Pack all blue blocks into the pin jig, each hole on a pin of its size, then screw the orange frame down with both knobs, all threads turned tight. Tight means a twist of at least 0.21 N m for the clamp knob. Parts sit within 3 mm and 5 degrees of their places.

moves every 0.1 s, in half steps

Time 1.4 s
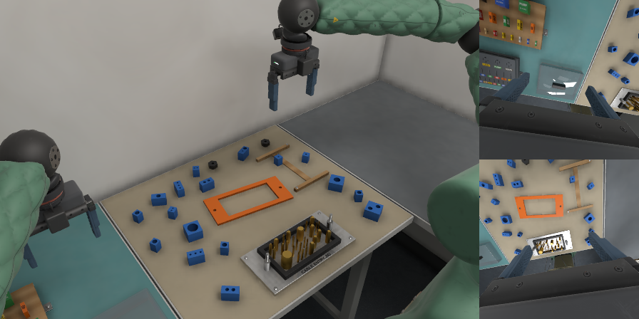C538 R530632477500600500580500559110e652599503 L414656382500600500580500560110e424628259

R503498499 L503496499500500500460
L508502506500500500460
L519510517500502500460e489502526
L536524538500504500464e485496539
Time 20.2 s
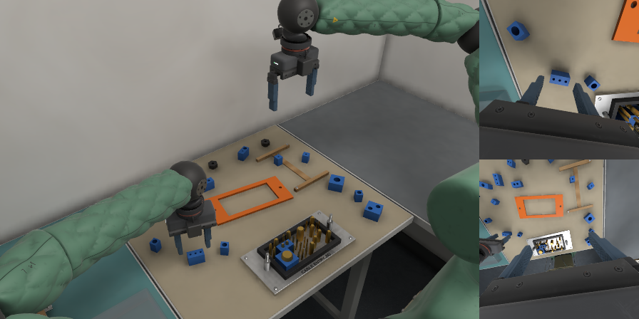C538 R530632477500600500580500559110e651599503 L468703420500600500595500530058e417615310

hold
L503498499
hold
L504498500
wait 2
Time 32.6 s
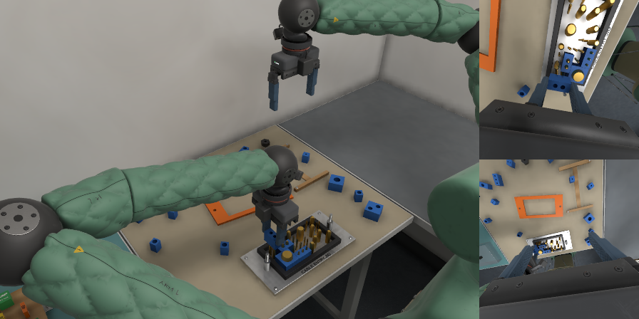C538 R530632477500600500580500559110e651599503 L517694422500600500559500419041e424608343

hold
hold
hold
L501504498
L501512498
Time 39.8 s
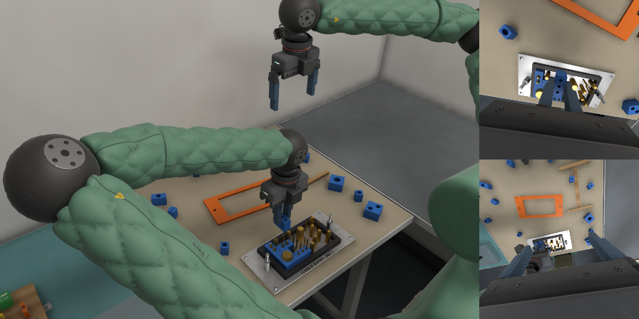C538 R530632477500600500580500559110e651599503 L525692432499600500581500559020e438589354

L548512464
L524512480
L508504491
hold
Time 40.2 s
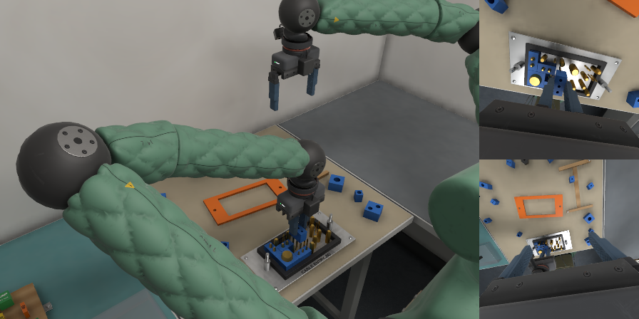C538 R530632477500600500580500559110e651599503 L532694427500600500581500559020e441587358

L501498498
L501498498
hold
hold
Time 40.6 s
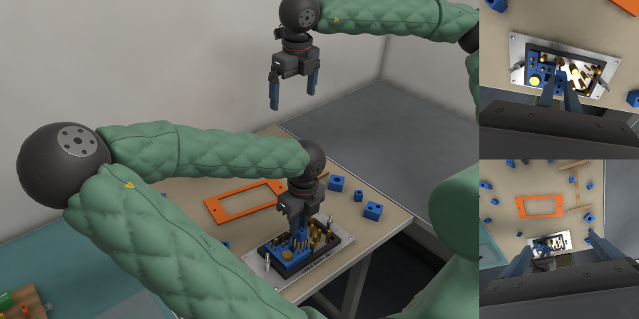C538 R530632477500600500580500559110e651599503 L532694427500600500581500559020e441587358

L499504497
L499512497
L501518498
L501522498
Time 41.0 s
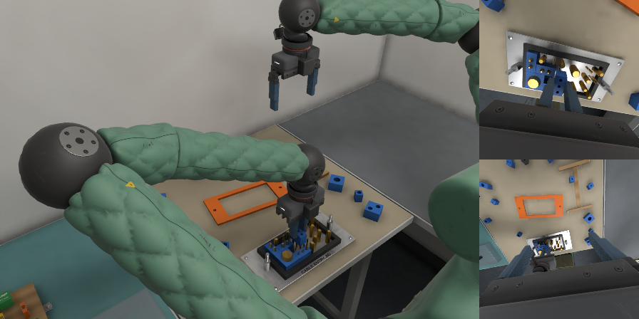C538 R530632477500600500580500559110e651599503 L532697427500600500581500559020e441589359

L502522496
L501522498
L501510498
hold
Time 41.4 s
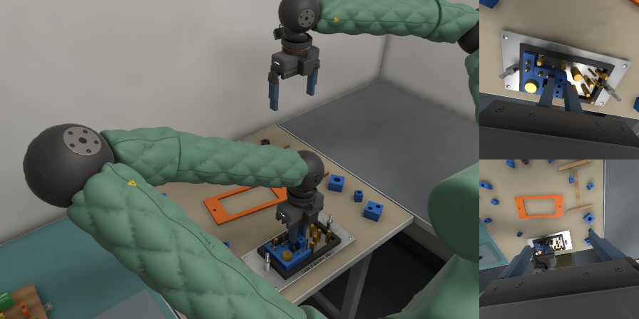C538 R530632477500600500580500559110e651599503 L532701427500600500581500559020e440591362

hold
L501498498500500500538
hold
hold
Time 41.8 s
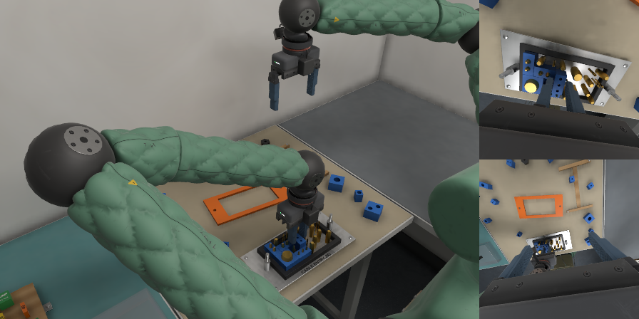C538 R530632477500600500580500559110e651599503 L532701427500600500581500559036e440591362

hold
L499496497
hold
L499496497
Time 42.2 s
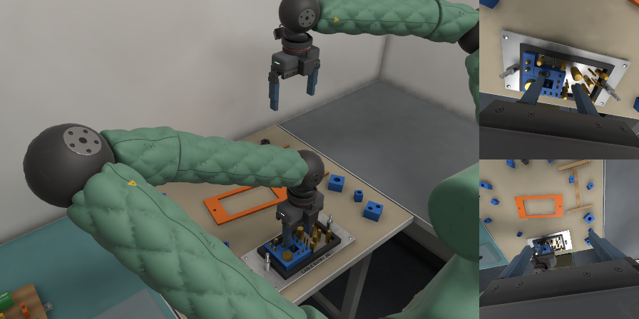C538 R530632477500600500580500559110e651599503 L532701427500600500581500559058e440591362

L489490504
L473480512e488504482
L443478525500504500500e475514467
L412478540502510501500e462532457
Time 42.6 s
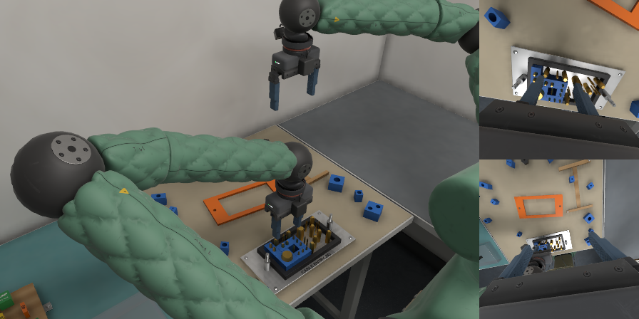C538 R531632477500600500580500559110e651599503 L523698431500600500582500557058e438591357

L391484550502516501500e456546457
L382488555500518500500e459548464
L378492558500520500500e462548472
L378494558502524501500e469546480
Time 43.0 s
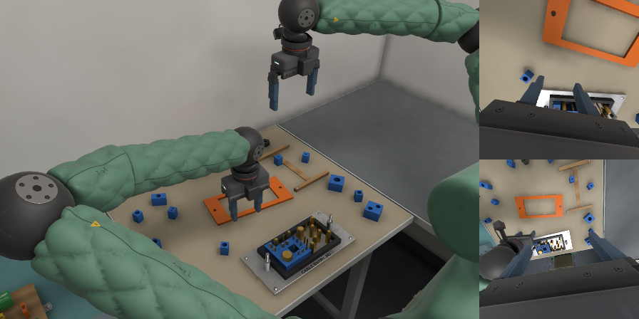C538 R530632477500600500580500559110e651599503 L497696444501600500589499545058e429600347

L380496559501524503500e474544489
L380500559501524503500e478544499
L381502557502524501500e482542507
L381504557502524501500e485542515
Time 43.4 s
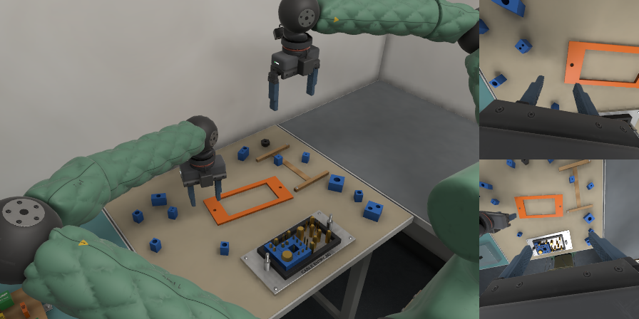C538 R530632477500600500580500559110e651599503 L474696456501600500596499530058e424608344

L380506559501522503500e490542524
L382510560501520503500e493542532
L393512556502516501500e495540537
L407514549502512501500e498536540
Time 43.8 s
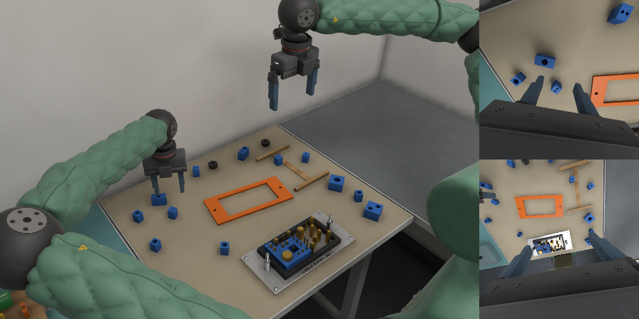C538 R530632477500600500580500559110e651599503 L445699470501600500599499514058e421616347

L435516535501508503500
L465516520
L487508510
L499500502
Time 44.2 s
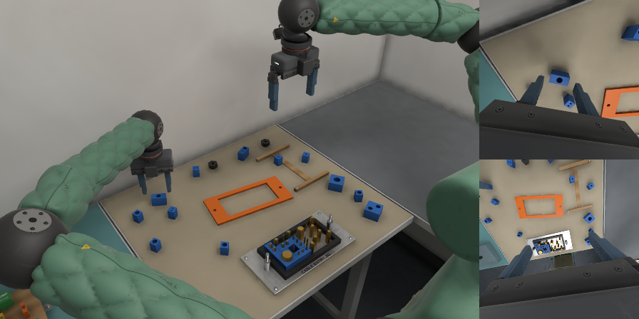C538 R530632477500600500580500559110e652599503 L437703474500600500599500511058e421620350

hold
hold
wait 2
L503496499
L504496500
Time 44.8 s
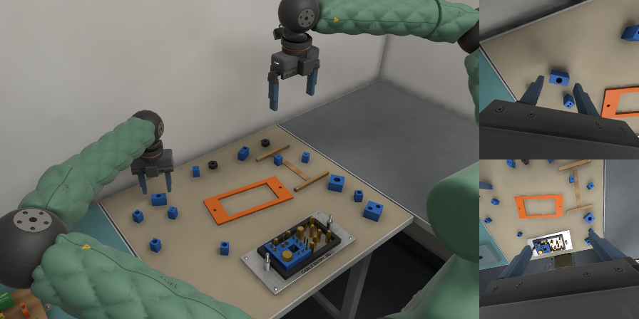C538 R530632477500600500580500559110e652599503 L438703474500600500599500511058e421620350

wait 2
L501496498
hold
L501506498
L501522498
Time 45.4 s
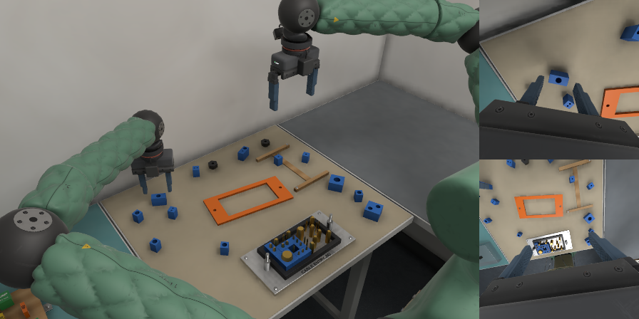C538 R530632477500600500580500559110e652599503 L438703474500600501599500511058e421620350

L501528498
L503524499e501516518
L503514499e503512519
L501504498e502510516
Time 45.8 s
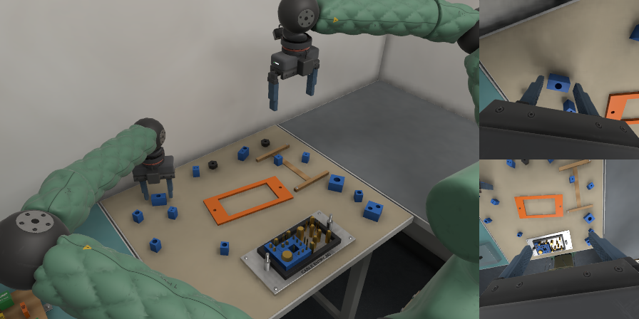C538 R530632477500600500580500559110e652599503 L438709474500600500599500512058e421622351

hold
hold
hold
L503496499500500500460
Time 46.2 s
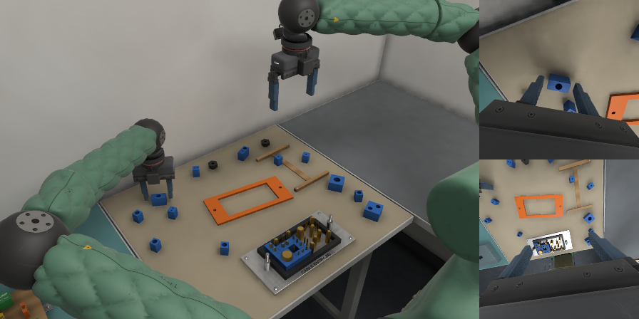C538 R530632477500600500580500559110e652599503 L438709474500600500599500512058e421622351

L503496499500500500460
L501496498500500500460
L501496498500500500490
L503488497500500500490
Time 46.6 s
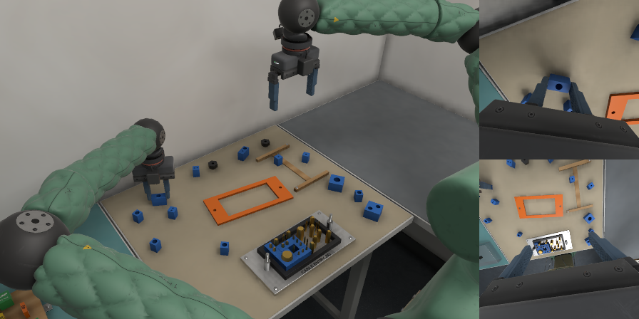C538 R530632477500600500580500559110e652599503 L438709474500600500599500511041e421622351

L509474495500500500490
L530460487500504500500
L562448473500512500500e506478496
L589446462500520500500e508472492
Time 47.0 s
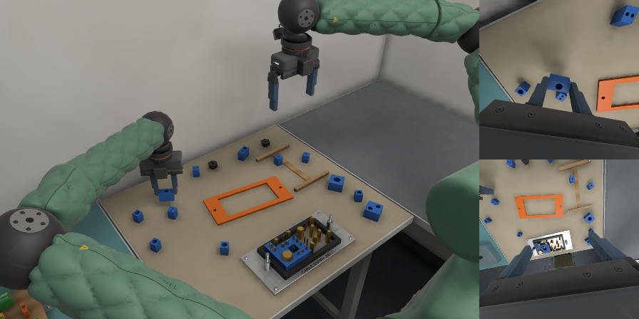C538 R530632477500600500580500559110e652599503 L444702471500600500600500507041e421618349

L611450455500528500500e507478494
L620464450498534499500e507482499
L624474447498540499500e508484506
L624478447498542499500e509488510
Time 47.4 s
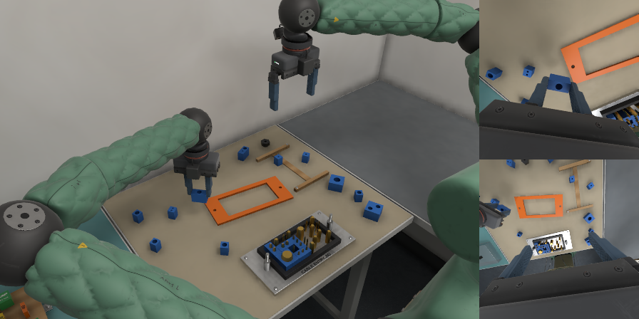C538 R530632477500600500580500559110e652599503 L473693459500600500598500478041e423611345

L628482447498542499500e508490517
L625486448498542499500e511490525
L625488448501544498500e515488531
L626492446501544498500e518490538
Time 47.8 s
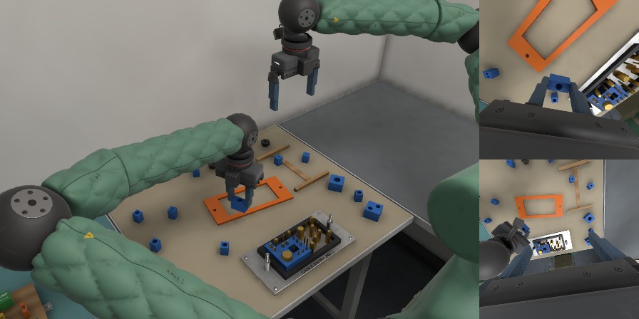C538 R530632477500600500580500559110e651599503 L497691449500600501588501452041e426607348

L628494447498542499500e520490548
L625498448498540499500e525490557
L628502447498538499500e529490563
L624504447499532497500e534490567
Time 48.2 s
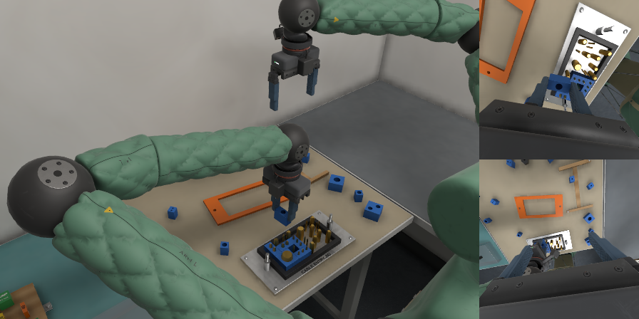C538 R530632477500600500580500559110e651599503 L528691436499600500567500426041e432602359

L612508453501524498500e536492566
L589510462501516498500e534498561
L557514475e523502543
L529510484e511506525
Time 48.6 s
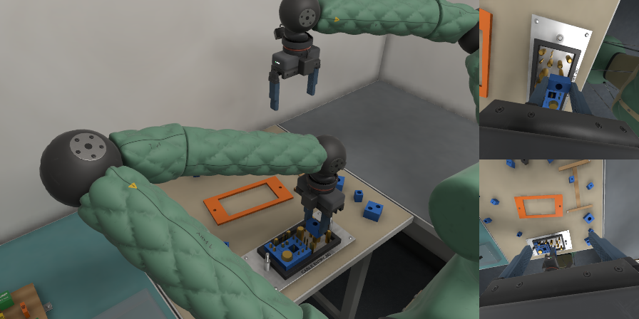C538 R531632477500600500580500559110e651599503 L543693430500600500560500420041e439599371

L510504493e501512512
hold
L501498498500500500500
hold
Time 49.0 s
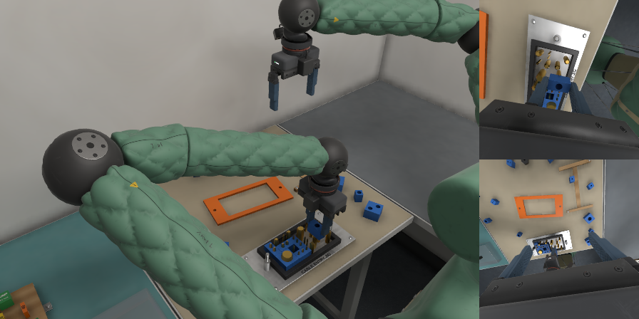C538 R530632477500600500580500559110e651599503 L545694429500600500560500420041e440599372

L501500498
L499508497
L499516497499500502500
L499520497
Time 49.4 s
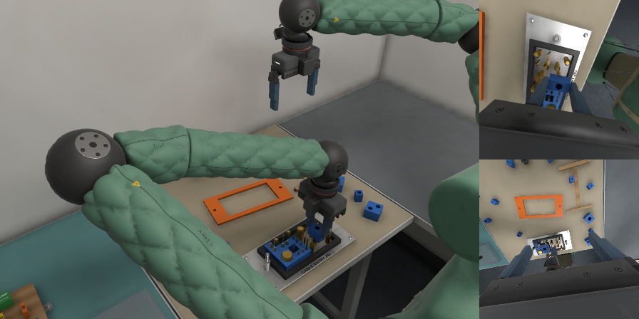C538 R530632477500600500580500559110e651599503 L545697429499600499560500420041e440600373

L499522497
L501522498
L501516498
hold
